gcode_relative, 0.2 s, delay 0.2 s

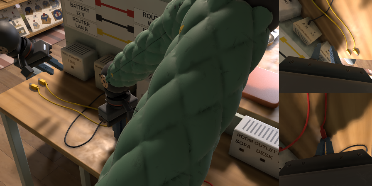R 647 122 14, 0 0 -100, -99 16 0, 7. L 650 395 135, 65 -13 -75, -43 76 -49, 30. Base. Camera 89 -380 721, 64 49 -60, 62 -79 1

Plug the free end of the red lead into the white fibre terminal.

T1 G91 G1 X1.1 Y8.1 Z25.0 A1.4 B2.3 C-2.2 S0.0
T2 G91 G1 X-0.6 Y-0.2 Z-1.2
